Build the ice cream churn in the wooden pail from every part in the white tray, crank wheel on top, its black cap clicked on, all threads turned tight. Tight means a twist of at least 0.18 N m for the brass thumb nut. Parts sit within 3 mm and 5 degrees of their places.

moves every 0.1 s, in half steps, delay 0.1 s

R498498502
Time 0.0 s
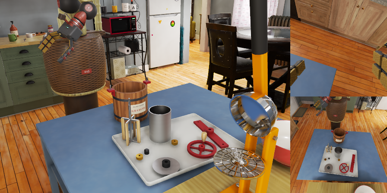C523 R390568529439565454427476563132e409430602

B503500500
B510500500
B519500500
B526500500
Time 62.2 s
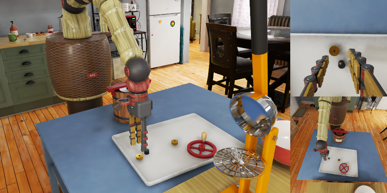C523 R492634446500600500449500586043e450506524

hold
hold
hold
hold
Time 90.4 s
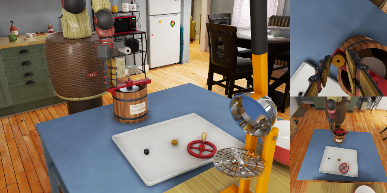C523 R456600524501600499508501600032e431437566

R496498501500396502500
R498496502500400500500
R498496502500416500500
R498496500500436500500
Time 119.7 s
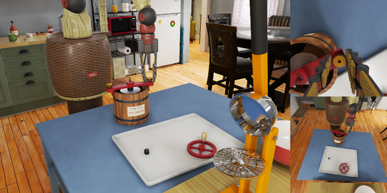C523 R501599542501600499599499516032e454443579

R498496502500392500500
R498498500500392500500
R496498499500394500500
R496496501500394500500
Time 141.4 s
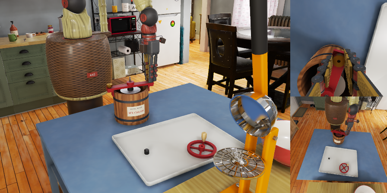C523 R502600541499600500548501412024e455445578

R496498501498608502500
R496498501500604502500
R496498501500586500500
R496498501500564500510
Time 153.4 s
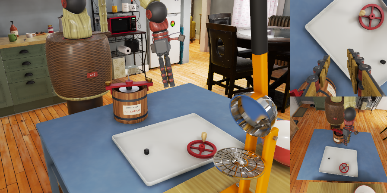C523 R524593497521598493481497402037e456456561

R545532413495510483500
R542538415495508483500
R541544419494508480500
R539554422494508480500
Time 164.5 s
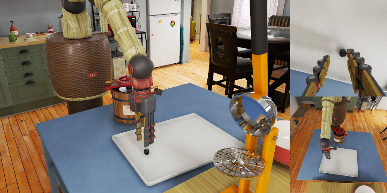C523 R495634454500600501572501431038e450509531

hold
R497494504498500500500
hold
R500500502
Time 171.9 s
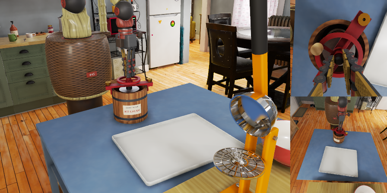C523 R476593537501600499572498431017e433441584

hold
hold
R492510507e503512496
R495498503e500506500
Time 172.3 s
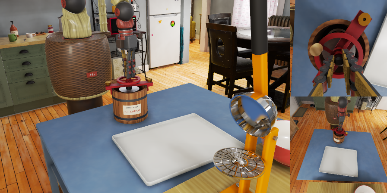C523 R476593537501600499572499431017e433441584

R496488501e498498500
R498482502e498494500
Re498496500
hold
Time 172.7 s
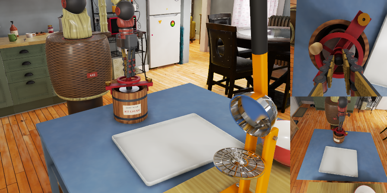C523 R476592537500600500572500431017e433440585

R496492501
hold
hold
R498496502
R498502502
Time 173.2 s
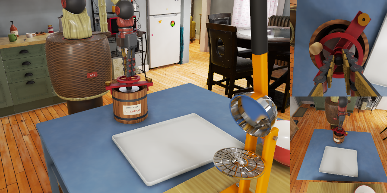C523 R476591537500600500572500431017e432440585

R496506501500500500511
R496504501
hold
hold
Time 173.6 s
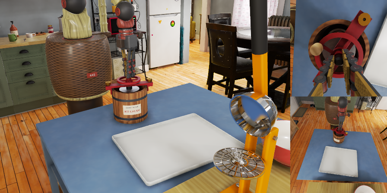C523 R476593537500600499572500431017e433441585

hold
hold
R498498500
hold
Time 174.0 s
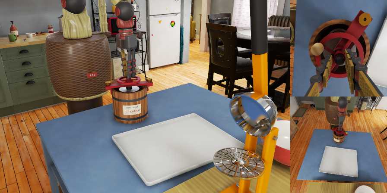C523 R476593537500600500572500431028e433441585

hold
hold
hold
R498478502
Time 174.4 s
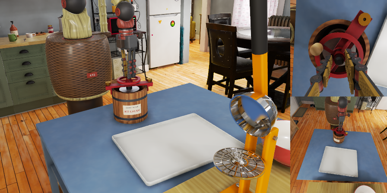C523 R476593537500600500572500431028e433441585

R498456502500500500540
R496432501500500498540
R493418505500500500540
R490410508500500500540
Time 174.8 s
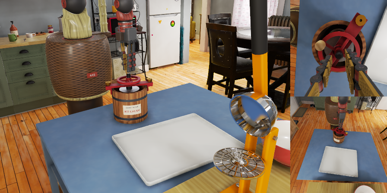C523 R476580537501600499572499431028e428434591

R487416514500500500540
R479442522502500500540
R469474530
R462510537
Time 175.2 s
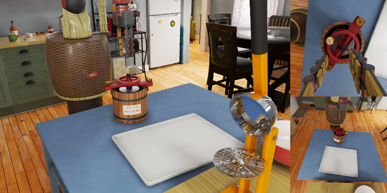C523 R472568542501600499572499431054e420428599

R458530542
R463530539
R473516529
R485506515
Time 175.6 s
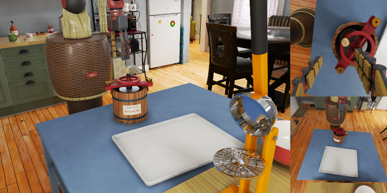C523 R465574549501600500572499431070e418428602

hold
hold
hold
hold
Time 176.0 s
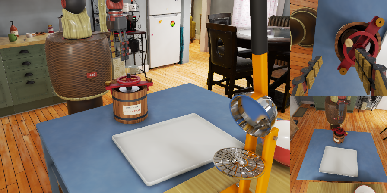C523 R465574550500600500572500431070e418428602

hold
hold
hold
hold
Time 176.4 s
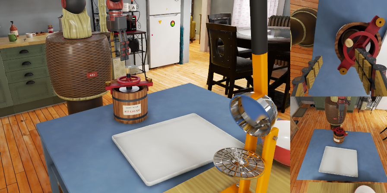C523 R465574550500600500572500431070e417428602

hold
hold
hold
hold
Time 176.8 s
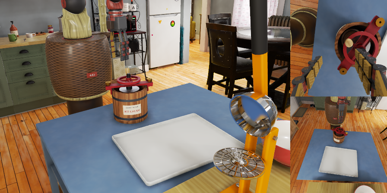C523 R465574550500600500572500431070e417428602

hold
hold
hold
hold
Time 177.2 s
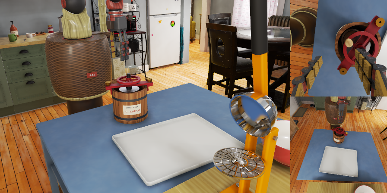C523 R465574550500600500572500431070e417428602

done
